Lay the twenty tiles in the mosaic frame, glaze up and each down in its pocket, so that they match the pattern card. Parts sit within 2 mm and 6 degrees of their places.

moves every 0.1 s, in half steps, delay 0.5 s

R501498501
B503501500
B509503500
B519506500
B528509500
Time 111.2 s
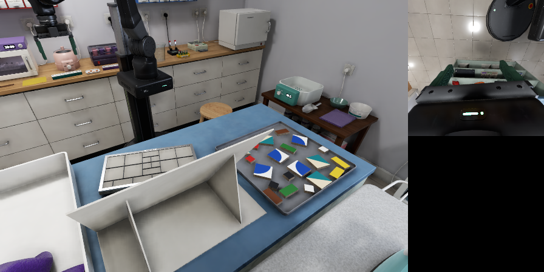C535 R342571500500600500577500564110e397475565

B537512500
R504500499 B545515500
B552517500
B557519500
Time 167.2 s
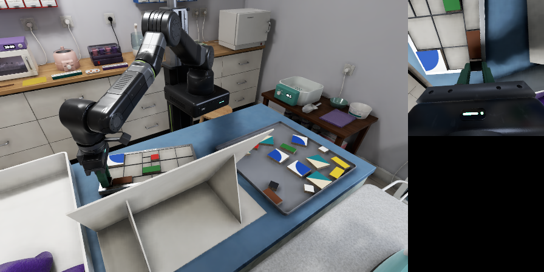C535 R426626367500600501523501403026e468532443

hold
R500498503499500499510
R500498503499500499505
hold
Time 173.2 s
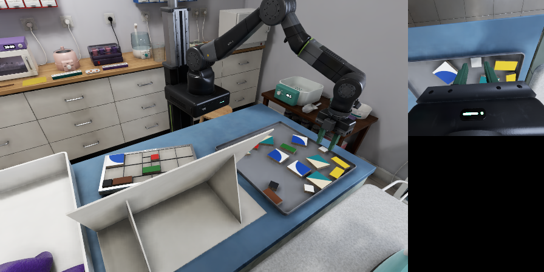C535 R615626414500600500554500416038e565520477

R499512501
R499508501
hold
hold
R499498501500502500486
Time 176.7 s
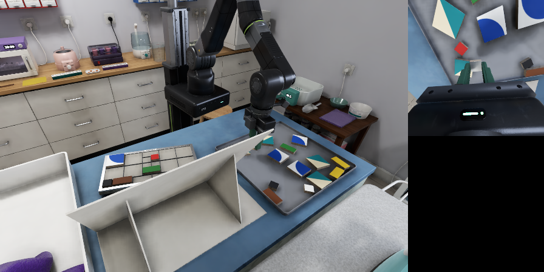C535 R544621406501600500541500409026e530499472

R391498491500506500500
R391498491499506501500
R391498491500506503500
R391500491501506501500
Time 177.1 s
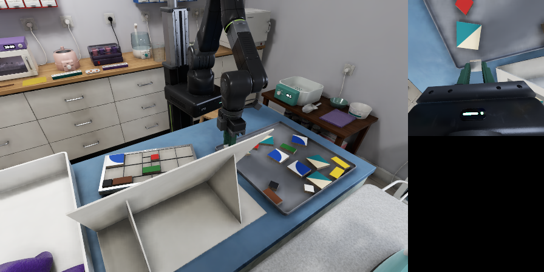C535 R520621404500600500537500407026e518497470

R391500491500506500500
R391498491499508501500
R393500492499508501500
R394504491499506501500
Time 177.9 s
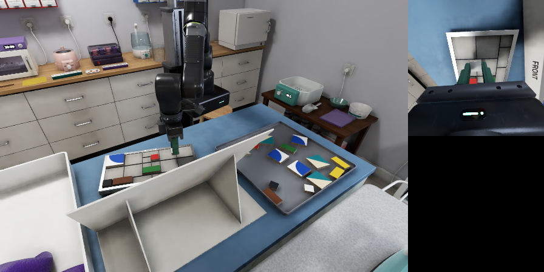C535 R470621398500600500527500404026e491499463

R490500501499502501500
hold
hold
hold
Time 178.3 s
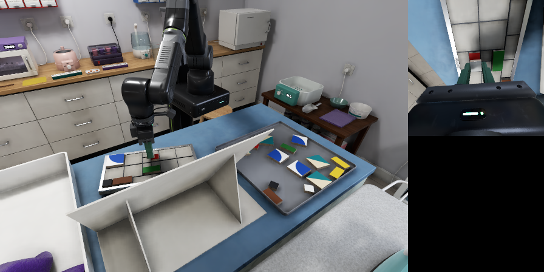C535 R453624396501600500524500403026e483503460

hold
hold
R503498503
hold
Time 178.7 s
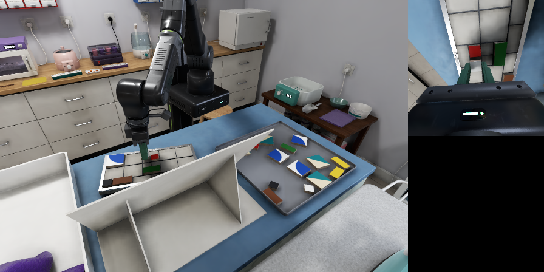C535 R450624396500600500523500403026e480504459

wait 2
R501504501500500500507
R501510501
R501514501
R503514503
R503510503
R500506503
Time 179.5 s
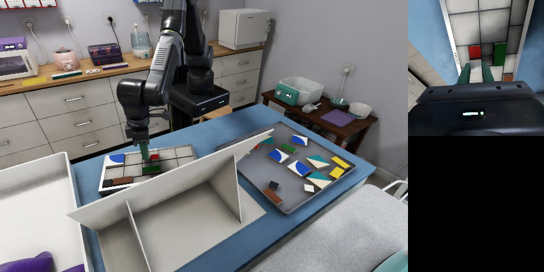C535 R450624396500600500523500403026e481504459

hold
hold
hold
R501498501500500500510
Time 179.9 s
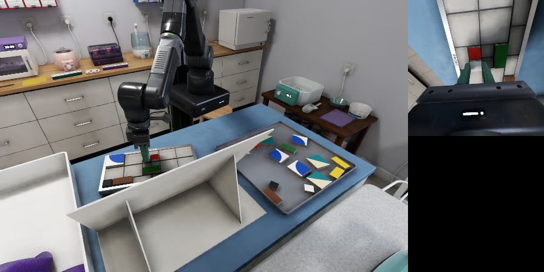C535 R451627396500600500523500403026e480506458

R501498501500500500505
hold
hold
hold
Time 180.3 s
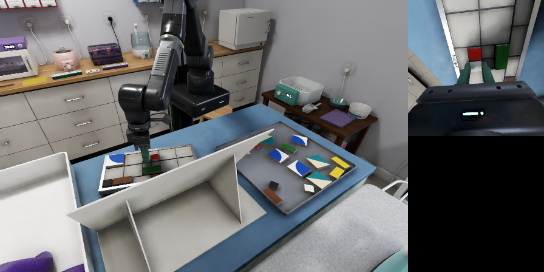C535 R451628396500600500523500403027e480506458

hold
hold
hold
R500492503500500500536
R503484503
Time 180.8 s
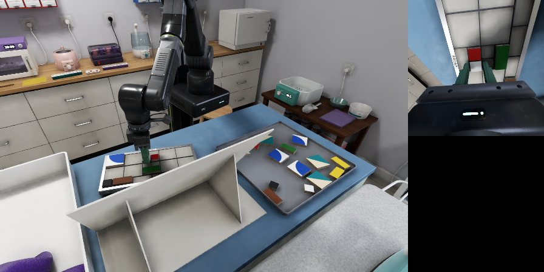C535 R451628396500600500523500403032e480506457

R515472505500498500500
R534468506500494500500
R563476511500490500500
R587490516500488500500
R603496518500486500500
R609498518500486500500
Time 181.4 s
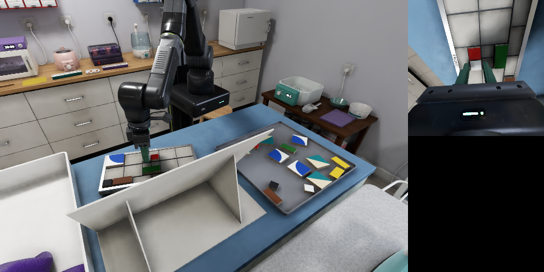C535 R451626396500600500523500403033e481505458

R610498519500486500500
R609498518499486499500
R609498518499486499500
R609498521501488499500
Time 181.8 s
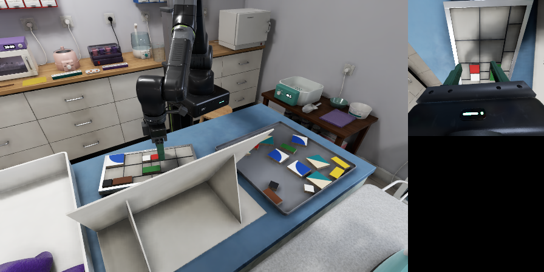C535 R466622398500600500530501405068e488501462

R609498521501488499500
R607498519499486499500
R609498518499486499500
R610498519500486500500
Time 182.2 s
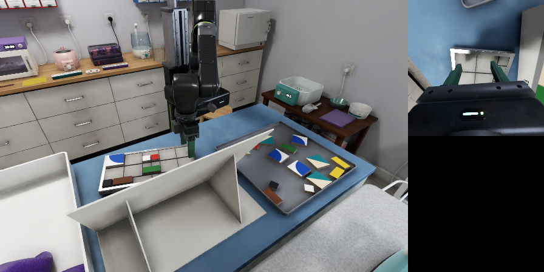C535 R489622402499600500540500408068e500497465

R610500519500486500500
R607498519501486499500
R607498519500486497500
R609498518499486499500
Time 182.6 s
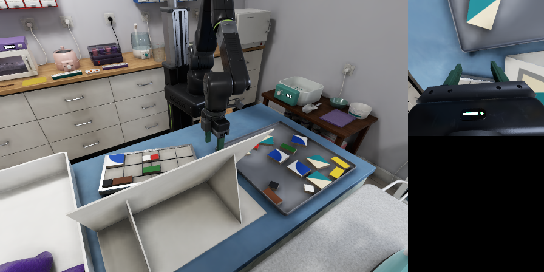C535 R513622405500600500549500413068e512496469

R609498518500486500500
R609498518500486500500
R607502519500486497500
R606508518500486497500
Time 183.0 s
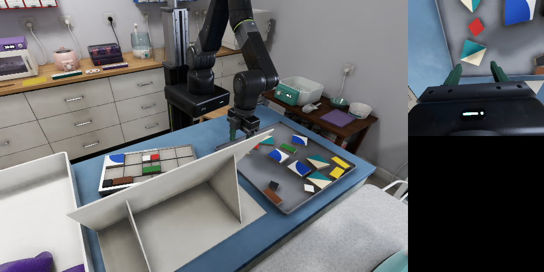C535 R536622409499600501558501418068e524496472

R599514516500488500500
R587520516500488500500
R561516511
R531510506500496497500
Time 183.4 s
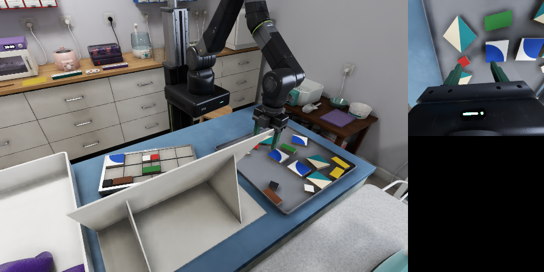C535 R560622413499600500566501425068e536499475

hold
R501500501500498500500
hold
hold
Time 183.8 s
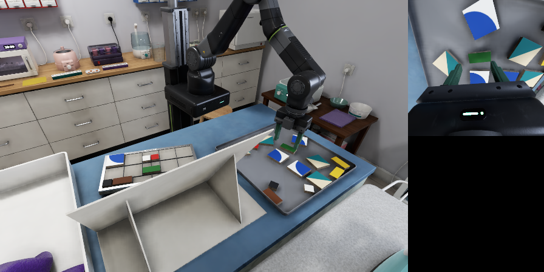C535 R580626416499600500573501431068e547504477

hold
hold
R497498500
R494498500
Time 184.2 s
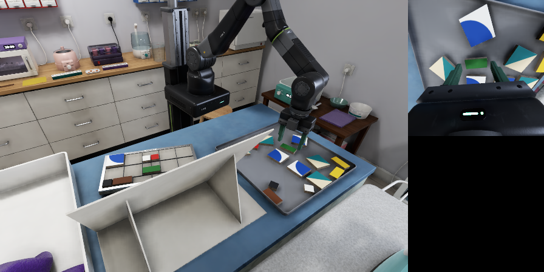C535 R583627416499600500574501433068e550506477

hold
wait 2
R500506500
R500512500
R500516500
